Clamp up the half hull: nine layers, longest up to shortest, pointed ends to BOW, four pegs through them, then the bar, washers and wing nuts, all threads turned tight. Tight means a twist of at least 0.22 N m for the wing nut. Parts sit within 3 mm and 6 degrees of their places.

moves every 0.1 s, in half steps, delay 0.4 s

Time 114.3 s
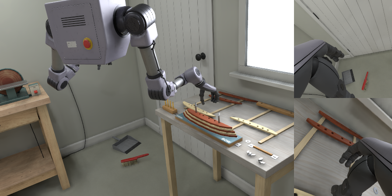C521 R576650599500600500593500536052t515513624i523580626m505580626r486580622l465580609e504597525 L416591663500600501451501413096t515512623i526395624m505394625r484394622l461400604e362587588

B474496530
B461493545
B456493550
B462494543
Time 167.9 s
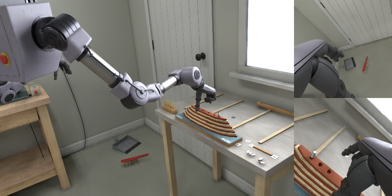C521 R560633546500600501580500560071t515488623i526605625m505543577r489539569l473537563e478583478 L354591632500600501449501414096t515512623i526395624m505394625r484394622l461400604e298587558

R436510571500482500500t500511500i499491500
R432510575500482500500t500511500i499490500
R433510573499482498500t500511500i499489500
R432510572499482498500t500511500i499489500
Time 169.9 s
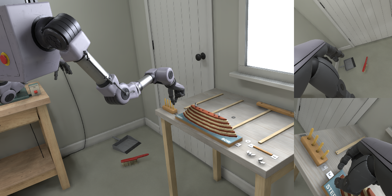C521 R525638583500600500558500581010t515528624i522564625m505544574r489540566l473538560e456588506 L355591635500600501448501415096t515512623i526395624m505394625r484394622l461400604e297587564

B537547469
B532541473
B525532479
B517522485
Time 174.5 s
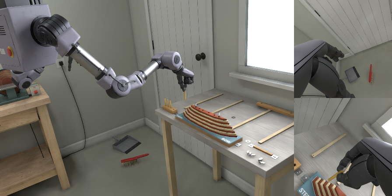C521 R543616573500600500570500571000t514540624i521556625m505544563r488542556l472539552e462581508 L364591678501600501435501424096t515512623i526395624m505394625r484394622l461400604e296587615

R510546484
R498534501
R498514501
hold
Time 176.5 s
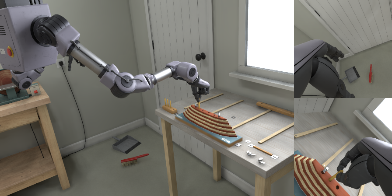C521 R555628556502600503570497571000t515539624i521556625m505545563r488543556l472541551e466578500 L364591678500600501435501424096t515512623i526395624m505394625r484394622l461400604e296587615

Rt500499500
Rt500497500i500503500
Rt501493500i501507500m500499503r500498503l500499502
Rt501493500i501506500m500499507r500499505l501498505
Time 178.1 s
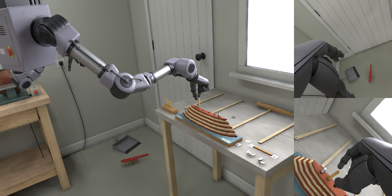C521 R554622555502600503570497571009t515529624i522564625m505543574r489540566l473538559e466577495 L364591678500600501435501424096t515512623i526395624m505394625r484394622l461400604e296587615

R498504491498500501500
R496510482496500501500
R493516485
R495524494
R494542499
R497556500i500501501
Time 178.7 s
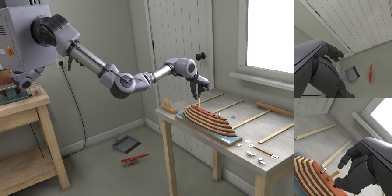C521 R554623553501600502570498571009t515529624i522564625m505543574r489540566l473538559e466577495 L364591678500600501435501424096t515512623i526395624m505394625r484394622l461400604e296587615

R497558500i500502501
R496554501
R496544498i500502501
R496532498i500502501
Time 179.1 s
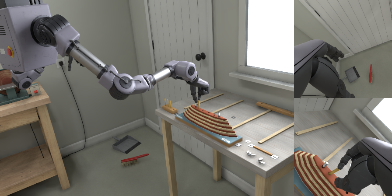C521 R553628552501600501570498571008t515529624i522562625m505543574r489540566l473538559e465579496 L364591678500600501435501424096t515512623i526395624m505394625r484394622l461400604e296587615

R497520500
hold
hold
hold
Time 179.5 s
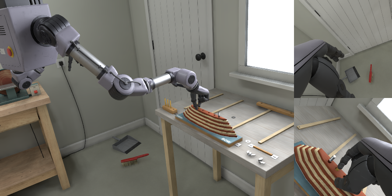C521 R553637552501600502570498571009t515529624i522564626m505543574r489540566l473538559e464580499 L364591678500600501435501424096t515512623i526395624m505394625r484394622l461400604e296587615

R498510497
R498512497i500503501
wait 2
Rt500499500i500505501
Ri500506501
R495508497
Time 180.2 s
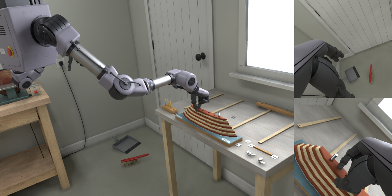C521 R553638552502600502570497571009t515529624i522562625m505543574r489540566l473538559e464580499 L364591678500600501435501424096t515512623i526395624m505394625r484394622l461400604e296587615

R496488498
R494466502i500506501
R486452524i500502500
R472460548i500498499
R456482573i499496499
R450500585
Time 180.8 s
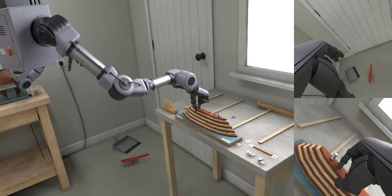C521 R553635552501600501570498571012t515528624i522568626m505543574r489540566l473538559e464580498 L364591678500600501435501424096t515512623i526395624m505394625r484394622l461400604e296587615

R447510591
R447512591498500501500
R447512588
R445512592
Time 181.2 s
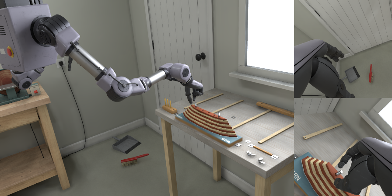C521 R545630565501600501570498571011t515528624i522565625m505543574r489540566l473538559e459584504 L364591678500600501435501424096t515512623i526395624m505394625r484394622l461400604e296587615

R446514589
R446516589
R447520588
R451524583
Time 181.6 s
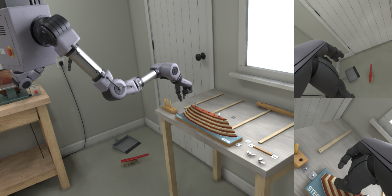C521 R534633584501600501570499571011t515528624i522565625m505543574r489540566l473538559e451588519 L364591678500600501435501424096t515512623i526395624m505394625r484394622l461400604e296587615

R464538561
R482548532
R493546511
R497534502500502500500
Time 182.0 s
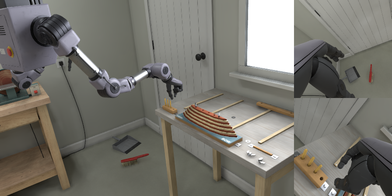C521 R522637602501600500570499571011t515528624i522565625m505543574r489540566l473538559e442588534 L364591678500600501435501424096t515512623i526395624m505394625r484394622l461400604e296588615

R498520501
hold
hold
hold
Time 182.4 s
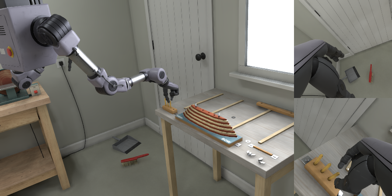C521 R520645606500600500571500571011t515528624i522565625m505543574r489540566l473538559e441587538 L364591678500600501435501424096t515512623i526395624m505394625r484394622l461400604e296587615

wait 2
Rt501502500i500497500
Rt500504500i499496500
hold
Rt500504500i500496500
Rt500504500i500496500
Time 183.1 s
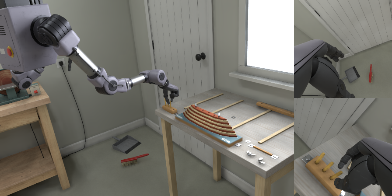C521 R520646606500600500571500571010t515529624i522564625m505543574r489540566l473538559e441587538 L364591678500600501435501424096t515512623i526395624m505394625r484394622l461400604e296587615

Ri499496500
Rt500504500i500495500
Rt500504500i500495500
Rt500504500i500495500
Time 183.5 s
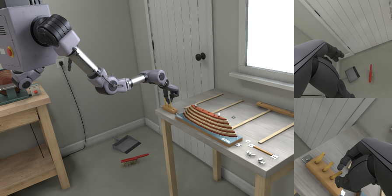C521 R520646606500600500571500571003t515533624i521559626m505543574r489540566l473538559e441587538 L364591678500600501435501424096t515512623i526395624m505394625r484394622l461400604e296587615

Rt501502499i500497498
Rt501506498i499493497m500500498r500500499l500500499
Rt501511496i499490495m500500497r500500497l500500497
R500488500i499490496m500500497
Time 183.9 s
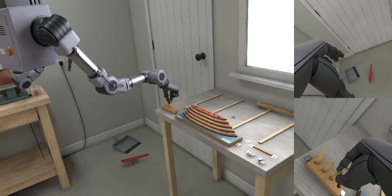C521 R520646606501600500571499571000t515536625i521555626m505543574r489540566l473538559e441587538 L364591678500600501435501424096t515512623i526395624m505394625r484394622l461400604e296587615

R500464500i499489496m500500497r500500497
R502442499t503510497i499490496m500500497r500500497l500500498
R503430498t504510497m500500497l500500498
R515430480m500500497r500500497l500500498
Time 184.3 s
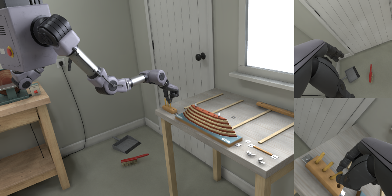C521 R520645606500600500571500571000t513537624i521554625m505543571r489540563l473538557e441587538 L364591678500600501435501424096t515512623i526395624m505394625r484394622l461400604e296587615

R534444450m500500497r500501497l500501498
R550458425498498501500
R558462413m500500497r500501498l500501498
R560462414
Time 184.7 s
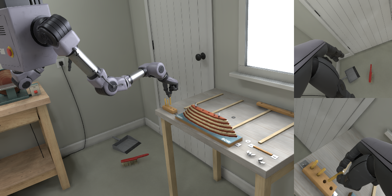C521 R521632605501600501571499570000t513537624i521553625m505543568r489540560l473538555e441588536 L364591679500600501435501424096t515512623i526395624m505394625r484394622l461400604e296587615

R560462411
R560462414m500501499r500501499l500501499
R562462410
R560468411
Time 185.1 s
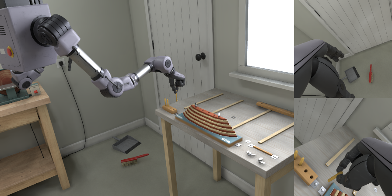C521 R532624588500600500570500571000t514537624i521553625m505543564r488541557l473539552e451587523 L364591678500600501435501424096t515512623i526395624m505394625r484394622l461400604e296587615

R563474409
R563490409
R560510411
R548528426t505511496m500501499r500501499l500501499
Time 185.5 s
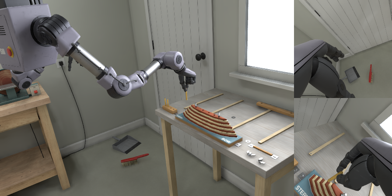C521 R545616570500600500570500571000t514537624i521553625m505544563r488542556l472540552e462581507 L364591678501600501435501424096t515512623i526395624m505394625r484394622l461400604e296587615

R531538452
R515534478
hold
R502504499
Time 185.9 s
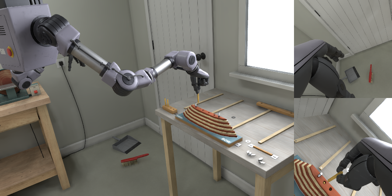C521 R557617552500600500570500571000t514537624i521554625m505545563r488542556l472540551e469574497 L364591678500600501435501424096t515512623i526395624m505394625r484394622l461400604e296587615

hold
hold
R498506501504500499500
R500510503510500497500
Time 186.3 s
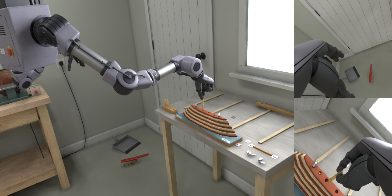C521 R559621549500600500570500571000t515538624i521554625m505545562r488543555l472541551e470574497 L364591678500600501435501424096t515512623i526395624m505394625r484394622l461400604e296587615

R498514501509500498500
R498516501504500499500
R500518503
R500518500
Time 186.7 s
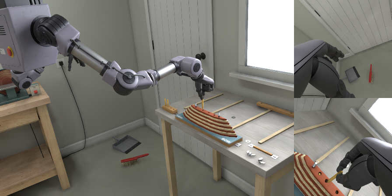C521 R559623550501600503570497571000t515538624i521554625m505545562r488543555l472541551e469574496 L364591678500600501435501424096t515512623i526395624m505394625r484394622l461400604e296587615

R500518500
R499518498t503510497
R497514500
hold
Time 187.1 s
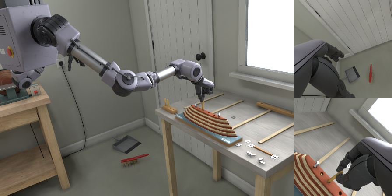C521 R559626550501600505570495571000t515538623i521554625m505545562r488543555l472541551e469575496 L364591678500600501435501424096t515512623i526395624m505394625r484394622l461400604e296587615

hold
hold
Rt502505499i500494498
Rt500500499i500499500
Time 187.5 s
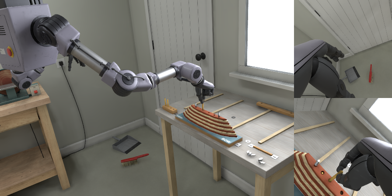C521 R559628550501600505570495571000t515538624i521554625m505545562r488543555l472541551e468575497 L364591678500600501435501424096t515512623i526395624m505394625r484394622l461400604e296587615

Rt500499500i500501500
hold
Rt500499500i500501499
Ri500501500
Rt500495500i500505500m500500501r500500501
Rt501494500i501507500m500499505r500498505l500498504
Rm500498507r500499505l501497505
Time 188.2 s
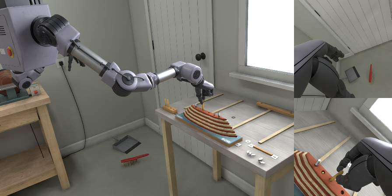C521 R559628550501600505570496571000t514536624i521556625m505545562r488543555l472541551e468575497 L364591678500600501435501424096t515512623i526395624m505394625r484394622l461400604e296587615

Rm500498507r500499505l501498506
R500490500t500499501m500500506r500499505l500499505
R501472502497500500500m500500505r500499505
R497466492496500501500r500499504l500500502
R488478482l500500501
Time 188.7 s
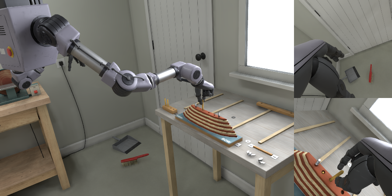C521 R559628550501600505570496571008t515530624i522563625m505544568r488542560l473538555e468575497 L364591678500600501435501424096t515512623i526395624m505394625r484394622l461400604e296587615

R484496474498500501500
R488508482
R497516492
R499526498
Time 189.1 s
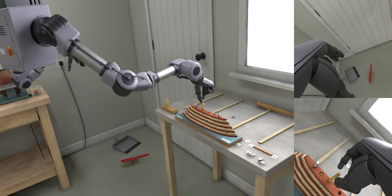C521 R558623549501600503570497571009t515529625i522563625m505543574r489540565l473538559e468574493 L364591679500600501435501424096t515512623i526395624m505394625r484394622l461400604e296587615

R497540500i500501501
R497552500i500502501
R497556500
R497554500i500503501
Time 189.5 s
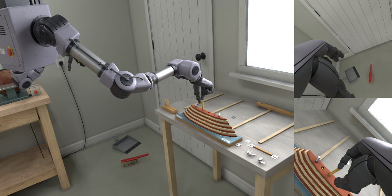C521 R557625546501600503570497571008t515529625i522562625m505543574r489540566l473538559e467575490 L364591678500600501435501424096t515512623i526395624m505394625r484394622l461400604e296587615

R496544498
R498534497
R499522498i500502501
R499514498
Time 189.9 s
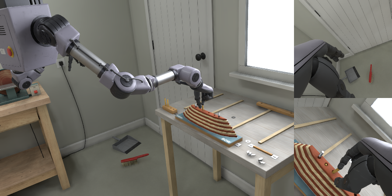C521 R557633546501600503570497571009t515529625i522563625m505543574r489540566l473538559e466577495 L364591678500600501435501424096t515512623i526395624m505394625r484394622l461400604e296587615

hold
hold
R496512498
R496514498
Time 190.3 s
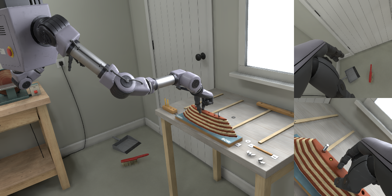C521 R557638546501600503570497571009t515529625i522563626m505543574r489540566l473538559e466577496 L364591678500600501435501424096t515512623i526395624m505394625r484394622l461400604e296587615

R496516498
hold
Ri500504501
hold
Rt500499500i501506501
hold
R495510497i501507501
R495488497
R493466501i501507502
R484448525i500502501
R473452552i500497500
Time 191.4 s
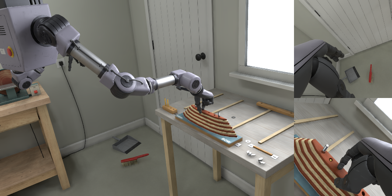C521 R557638546501600504570497571010t515529625i522563625m505543574r489540566l473538559e466577496 L364591678500600501435501424096t515512623i526395624m505394625r484394622l461400604e296587615

R456476576498500501500i500495499
R449494587
R444506593
R445512592
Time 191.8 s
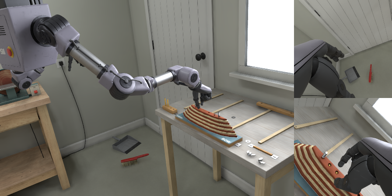C521 R553630551501600503570497571012t515529625i522568627m505543574r489540566l473538559e465578494 L364591678500600501435501424096t515512623i526395624m505394625r484394622l461400604e296587615

R445516592498500501500
R447516591
R445516592
R445518592
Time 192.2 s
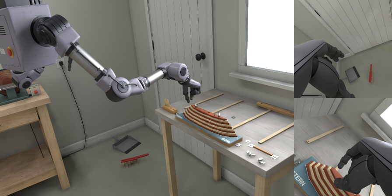C521 R542630569500600502570498571011t515528625i522565626m505543574r489540566l473538559e457585506 L364591678500600501435501424096t515512623i526395624m505394625r484394622l461400604e296587615

R444518593497500500500
R447516591
R447516591
R449520587
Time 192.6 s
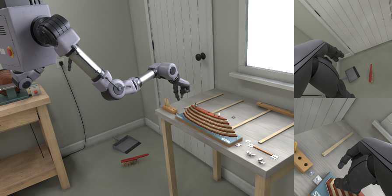C521 R530634589500600501570499571011t515528625i522565626m505543574r489540566l473538559e449588522 L364591678500600501435501424096t515512623i526395624m505394625r484394622l461400604e296588615

R462534561
R477544539
R491544515
R498534504500500500500
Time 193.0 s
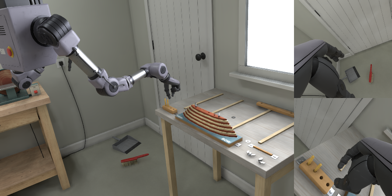C521 R519637607500600500571500571011t515528625i522565626m505543574r489540566l473538559e441587538 L364591678500600501435501424096t515512623i526395624m505394625r484394622l461400604e296587615

R500520500
hold
hold
hold
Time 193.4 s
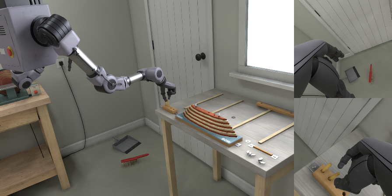C521 R516646612500600500570500571011t515528625i522565626m505543574r489540566l473538559e439586542 L364591678500600501435501424096t515512623i526395624m505394625r484394622l461400604e296587615

Rt500504500i500496500
Rt500505500i499494500
Rt500505500i499494500
Rt500505500i499494500
Rt500505500i499494500
Rt500505500i499493500
